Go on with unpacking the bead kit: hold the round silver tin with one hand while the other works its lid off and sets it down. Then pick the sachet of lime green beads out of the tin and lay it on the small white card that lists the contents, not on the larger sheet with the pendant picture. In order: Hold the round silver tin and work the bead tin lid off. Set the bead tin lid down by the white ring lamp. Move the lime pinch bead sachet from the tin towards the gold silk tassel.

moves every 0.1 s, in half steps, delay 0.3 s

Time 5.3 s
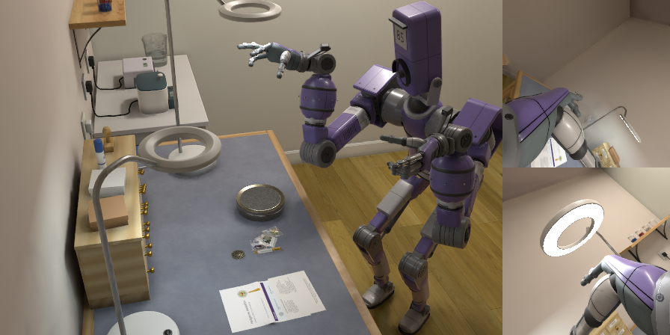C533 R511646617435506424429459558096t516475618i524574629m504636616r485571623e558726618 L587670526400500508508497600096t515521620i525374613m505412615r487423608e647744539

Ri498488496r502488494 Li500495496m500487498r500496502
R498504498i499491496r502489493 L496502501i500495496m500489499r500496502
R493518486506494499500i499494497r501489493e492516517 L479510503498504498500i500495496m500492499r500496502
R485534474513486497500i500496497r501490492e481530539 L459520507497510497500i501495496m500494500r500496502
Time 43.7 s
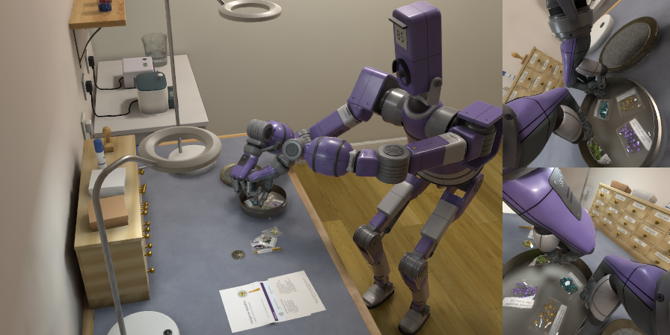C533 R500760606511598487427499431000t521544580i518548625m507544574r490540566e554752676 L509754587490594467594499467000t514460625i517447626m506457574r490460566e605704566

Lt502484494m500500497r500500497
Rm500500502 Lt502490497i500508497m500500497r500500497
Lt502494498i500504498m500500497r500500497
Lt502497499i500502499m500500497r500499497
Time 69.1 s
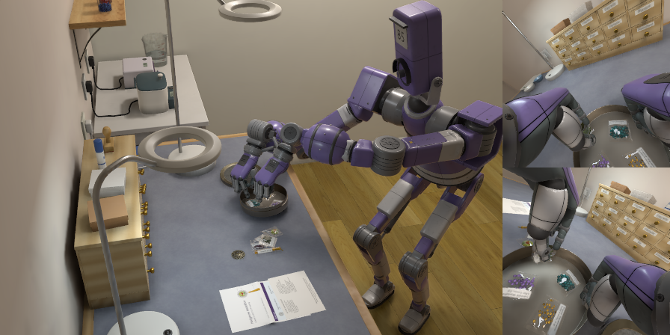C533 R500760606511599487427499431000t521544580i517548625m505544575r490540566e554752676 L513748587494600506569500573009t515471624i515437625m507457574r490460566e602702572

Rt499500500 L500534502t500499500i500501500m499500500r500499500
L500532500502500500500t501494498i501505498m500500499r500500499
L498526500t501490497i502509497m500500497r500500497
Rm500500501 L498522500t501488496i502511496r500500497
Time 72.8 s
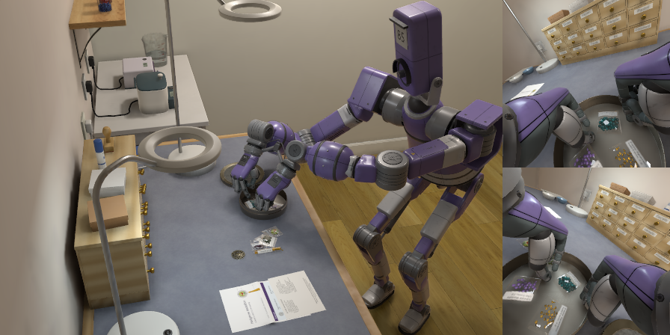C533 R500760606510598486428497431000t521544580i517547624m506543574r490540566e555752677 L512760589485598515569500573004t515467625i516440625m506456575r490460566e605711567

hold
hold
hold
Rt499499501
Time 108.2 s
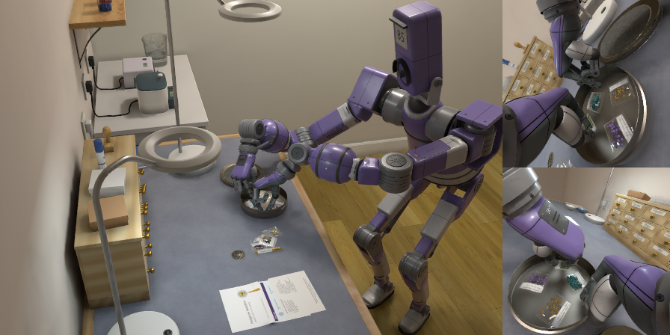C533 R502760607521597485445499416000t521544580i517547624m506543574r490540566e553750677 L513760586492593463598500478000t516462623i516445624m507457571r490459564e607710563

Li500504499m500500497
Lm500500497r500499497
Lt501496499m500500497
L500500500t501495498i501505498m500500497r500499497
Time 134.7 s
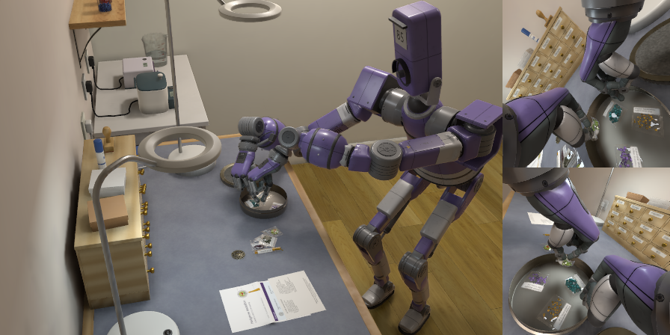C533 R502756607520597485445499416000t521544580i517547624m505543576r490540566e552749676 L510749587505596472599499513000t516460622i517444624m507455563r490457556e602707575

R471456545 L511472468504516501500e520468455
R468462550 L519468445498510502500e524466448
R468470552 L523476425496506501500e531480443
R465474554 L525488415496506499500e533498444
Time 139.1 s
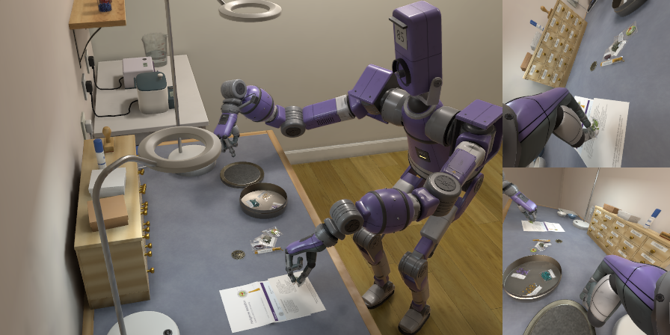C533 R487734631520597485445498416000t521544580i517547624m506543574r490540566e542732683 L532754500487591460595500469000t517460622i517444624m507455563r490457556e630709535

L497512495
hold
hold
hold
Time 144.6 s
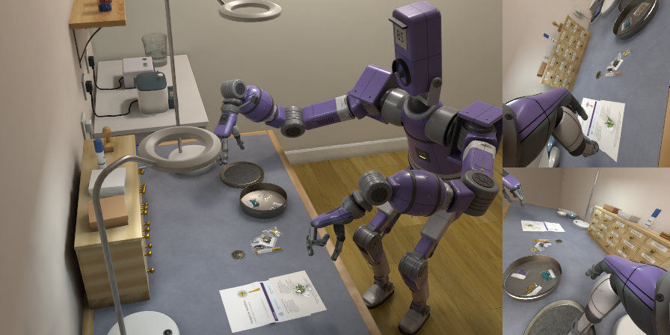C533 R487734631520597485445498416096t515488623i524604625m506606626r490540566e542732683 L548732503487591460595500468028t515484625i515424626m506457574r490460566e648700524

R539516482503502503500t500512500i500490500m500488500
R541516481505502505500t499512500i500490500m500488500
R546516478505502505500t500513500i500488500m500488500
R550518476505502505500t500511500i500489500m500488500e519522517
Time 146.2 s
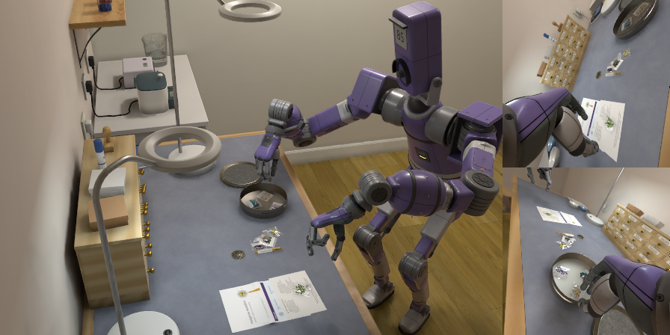C533 R520747616507600495441500419009t516537622i523562624m506562623r490540564e553747690 L548732503487591460595500468028t515484625i515424626m506457574r490460566e648700524

R516506493
R509504496
hold
R500500500
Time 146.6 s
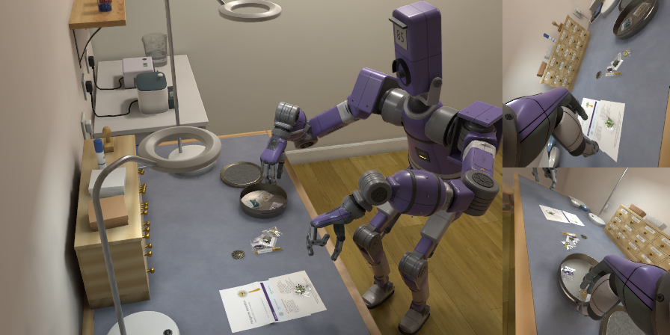C533 R524749614505600496441500420024t515527624i524566625m506566625r490540566e554749689 L548732503487591460595500468028t515484625i515424626m506457574r490460566e648700524

hold
R500502500
R500512500
R500524500
R500528500
R500524500
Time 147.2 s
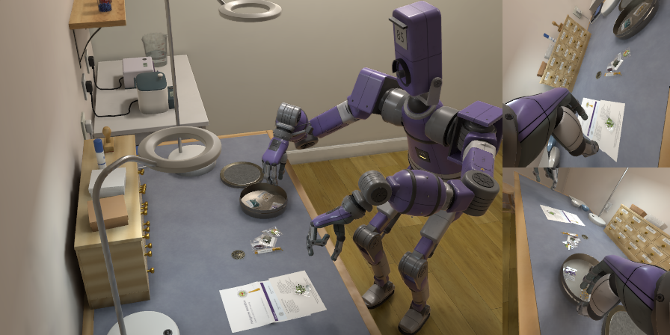C533 R525749614505600496440500420024t515527624i524567625m506566625r490540566e555749689 L548732503487591460595500468028t515484625i515424626m506457574r490460566e648700524

R500518500
R500512500
R500508500
hold
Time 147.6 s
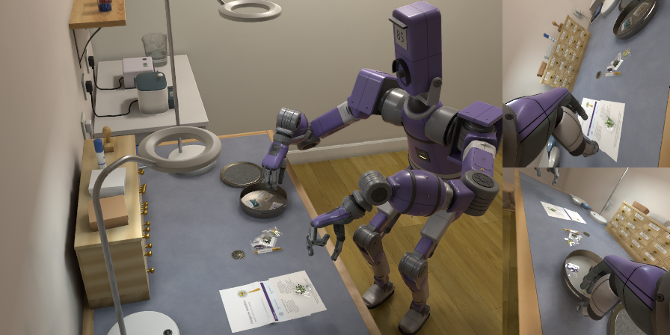C533 R525754614505600497441500420024t515527624i524567625m506566625r490540566e557751691 L548732503487591460595500468028t515484625i515424626m506457574r490460566e648700524

hold
hold
Rt500505500i500495500m500496500
hold
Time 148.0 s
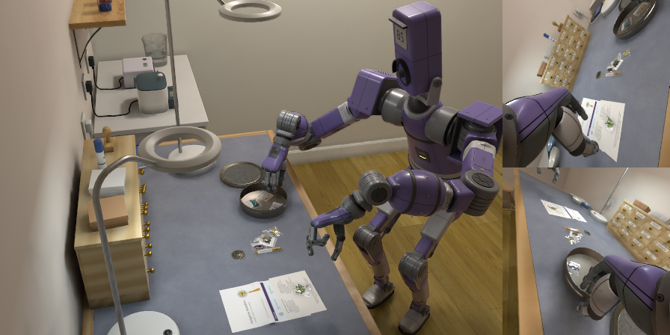C533 R525756614505600496440500420024t515527624i524567625m506566625r490540566e558752691 L548732503487591460595500468028t515484625i515424626m506457574r490460566e648700524

Ri500494500m500495500
Rt500503500i500494500m500495500
Rt500503500i500494500m500495500
Rt500503500i499494500m500495500
Rt500503500i499494499m500495500
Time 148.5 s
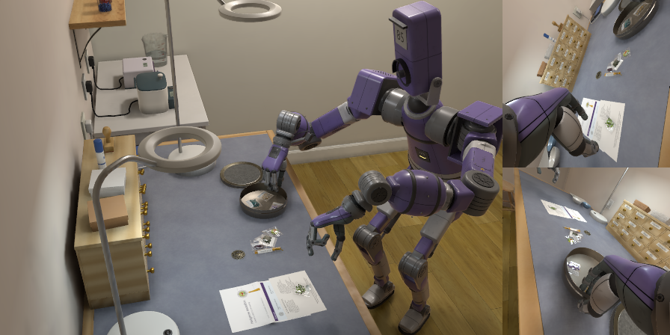C533 R525756614505600496441500420014t515532624i524561626m506561625r490540566e558752691 L548732503487591460595500468028t515484625i515424626m506457574r490460566e648700524

Rt500504500i500494499m500495500
Ri500496500m500495500
Rt500502499i499499499m500499499
Rt500508497i498497498m500498498r500500498
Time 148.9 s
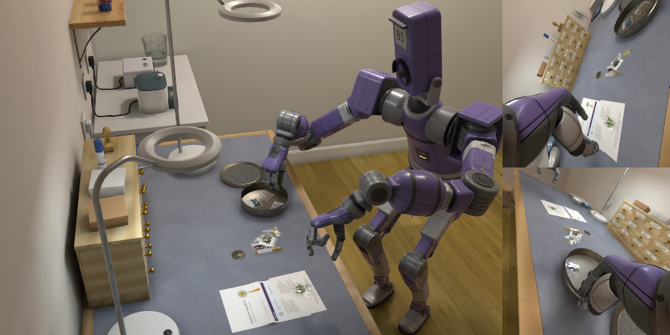C533 R525756614505600496441500420004t515535624i524554625m506554625r490540566e558752691 L548732503487591460595500468028t515484625i515424626m506457574r490460566e648700524

Rt501513495i498495497m499496497r500500497
Rt501513495i499494497m499495497r500500497
Rt501512496i499493497m499494497r500500497
Rr500500497
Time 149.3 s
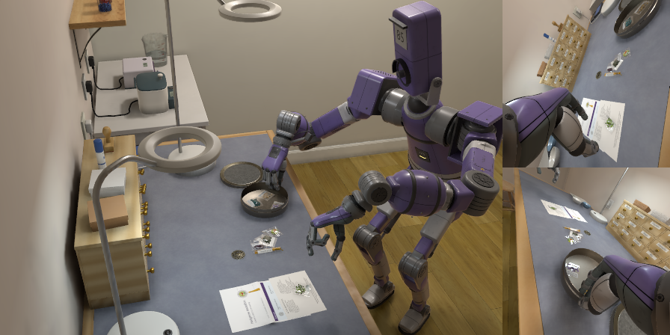C533 R525756614505600496441500420001t515537624i523553625m507553625r490540565e558752691 L548732503487591460595500468028t515484625i515424626m506457574r490460566e648700524

Rt501511497r500500497
Ri498493498r500500497
hold
Rt501511496r500501497
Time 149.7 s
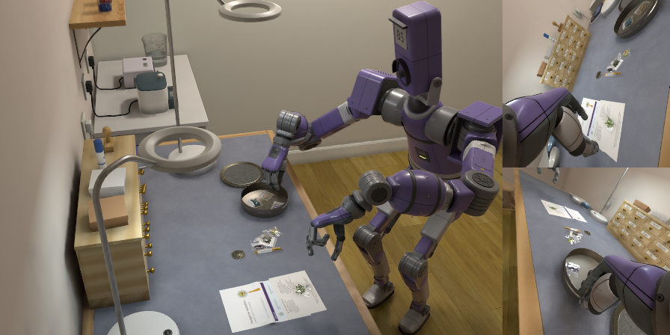C533 R525756614505600496440500420000t515538623i524553625m506553625r490540561e558752691 L548732503487591460595500468028t515484625i515424626m506457574r490460566e648700524

hold
hold
Rr500501499
R500500498500502500500
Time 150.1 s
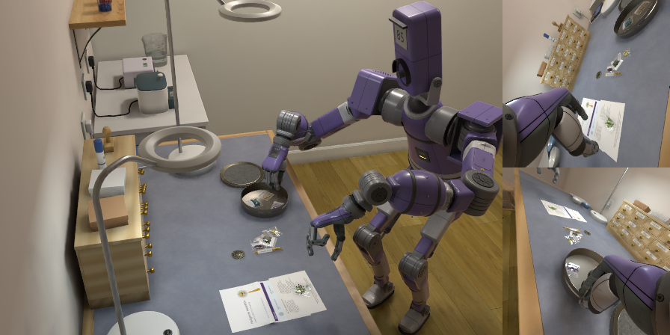C533 R525756614505600496440500420000t515538624i523553625m506553625r490541558e558752691 L548732503487591460595500468028t515484625i515424626m506457574r490460566e648700524

R501500496500506500500
R504500491500512500500
R507500485500520500500
R508500481500524500500
R507500477500528502500
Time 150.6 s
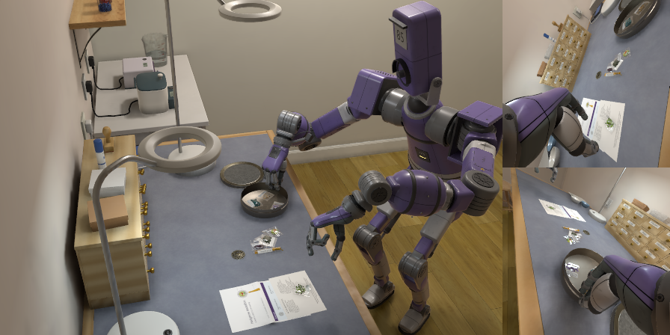C533 R525756613505600496438500422000t515538624i523552625m506553625r490542556e558752691 L548732503487591460595500468028t515484625i515424626m506457574r490460566e648700524

R508500475500530502500
R507500477500528500500
R507500479500524500500
R504500482500520500500
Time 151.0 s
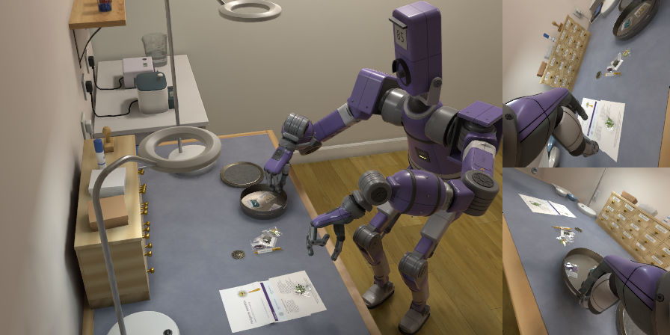C533 R526756609504600495425500434000t515538624i523552625m506553625r490542556e558753686 L548732503487591460595500468028t515484625i515424626m506457574r490460566e648700524

R503500488500514500500
hold
hold
hold
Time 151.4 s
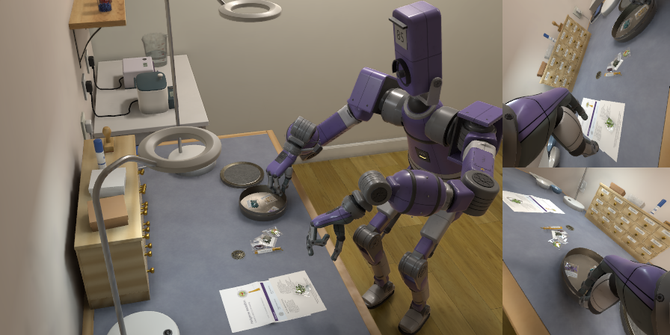C533 R528756605503600495415500448000t515538624i523552625m506553625r490542556e557755679 L548732503487591460595500468028t515484625i515424626m506457574r490460566e648700524

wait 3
R501500496500506500500
R502500492502510500500
R502500492502508500500
hold
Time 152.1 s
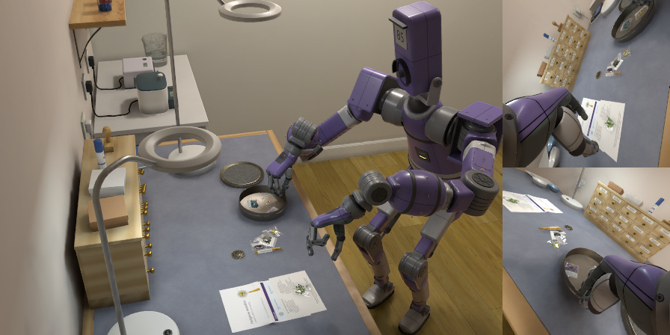C533 R528756604503600495414500449000t515538624i523552625m506553625r490542556e557755677 L548732503487591460595500468028t515484625i515424626m506457574r490460566e648700524

hold
hold
hold
hold
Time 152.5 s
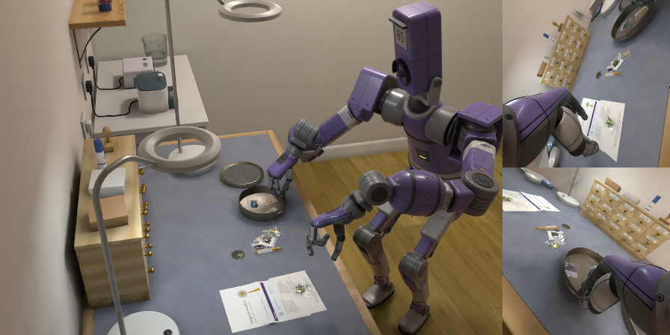C533 R528756603503600495412500453000t515538624i523552625m506553625r490542556e557755675 L548732503487591460595500468028t515484625i515424626m506457574r490460566e648700524

Rt500505498i499497498m500497498
Rt500499500i500499500m500499500
Ri500501500m500501500
Rt500499500i500502500m500502500
Rt500498500i500502500m500502500
Rt500497500i500503500m500503500
Rt500490500i500511500m500510500r500499504
Rt500490500i500513500m500512500r500499505
Rt500493500r500499505
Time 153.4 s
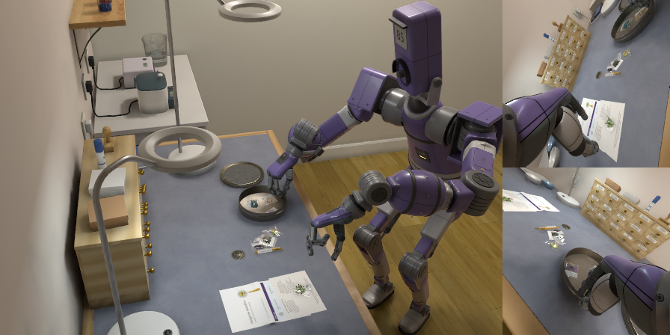C533 R528756603503600495412500453005t515535624i523555625m506556625r490542556e557755675 L548732503487591460595500468028t515484625i515424626m506457574r490460566e648700524

Rr500499505
Rt500499501r500499504
Rr500500503
Ri501500500r500500502
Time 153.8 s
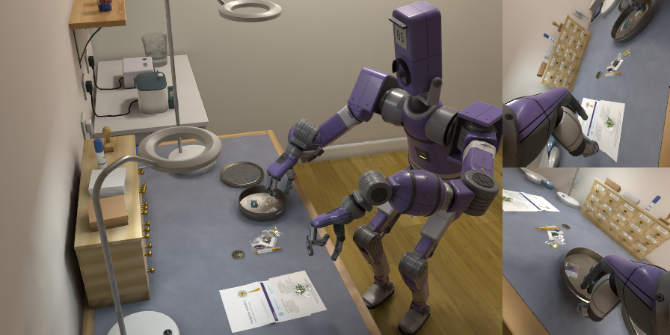C533 R528756603503600495412500453026t515526624i523567625m506568625r490541562e557755675 L548732503487591460595500468028t515484625i515424626m506457574r490460566e648700524

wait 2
R500498500
R500492500
R500480500
R500468500e478476497
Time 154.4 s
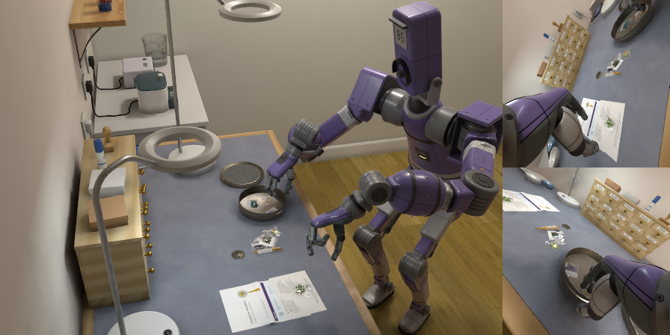C533 R528756603503600495412500453028t515525625i524568625m506568625r490540566e557755675 L548732503487591460595500468028t515484625i515424626m506457574r490460566e648700524

R500454502e467460503
R493446511e460448512
R486438528e457438529
R478442542e462434549
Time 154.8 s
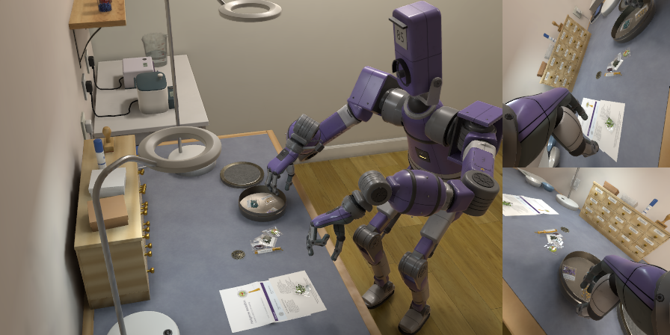C533 R528752603502600495412500453028t515525625i524568625m506568625r490540566e555753674 L548732503487591460595500468028t515484625i515424626m506457574r490460566e648700524

R474450552e473434566
R474460552e484440570
R477468546e492448564
R481476539e497454557
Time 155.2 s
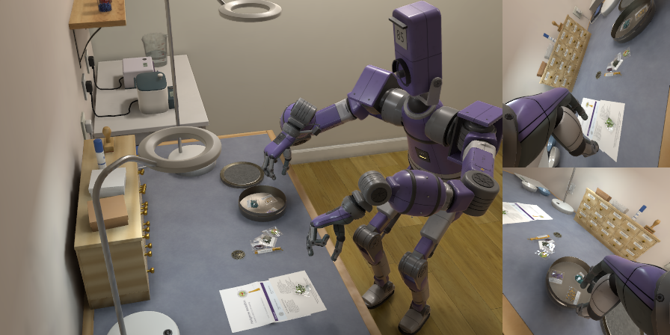C533 R525739610502600496412500453028t515525625i524568625m506568625r490540566e546740680 L548732503487591460595500468028t515484625i515424626m506457574r490460566e648700524

R483480531e499456549
R489486522e501468533
Re502484519
hold
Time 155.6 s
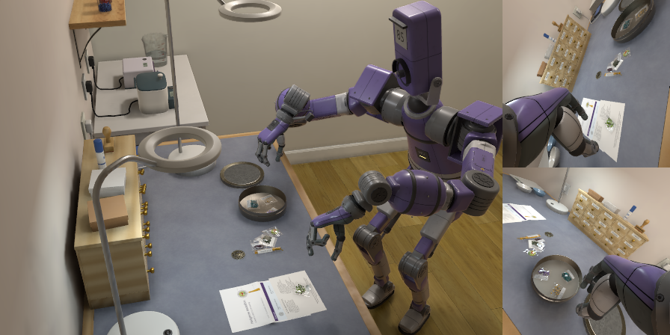C533 R520732619503600495412500453028t515525625i524568625m506568625r490540566e544729693 L548732503487591460595500468028t515484625i515424626m506457574r490460566e648700524

hold
hold
hold
hold
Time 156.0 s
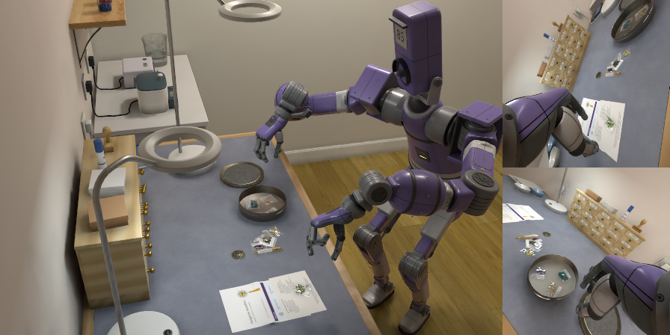C533 R519731621503600495412500453028t515525625i524568625m506568625r490540566e544724698 L548732503487591460595500468028t515484625i515424626m506457574r490460566e649700524

hold
hold
hold
hold
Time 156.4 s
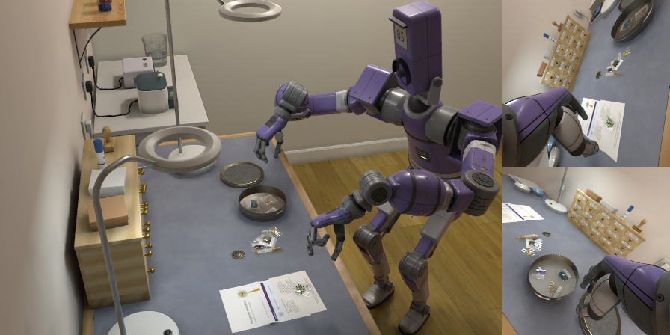C533 R519731621503600495412500453028t515525625i524568625m506568625r490540566e544724698 L548732503487591460595500468028t515484625i515424626m506457574r490460566e648700524

hold
hold
hold
hold
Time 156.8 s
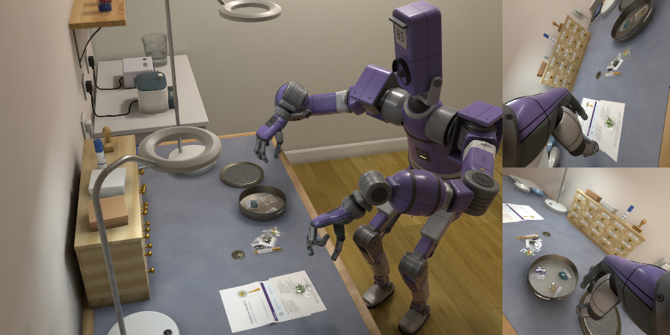C533 R519731621503600495412500453028t515525625i524568625m506568625r490540566e544724698 L548732503487591460595500468028t515484625i515424626m506457574r490460566e648700524

done
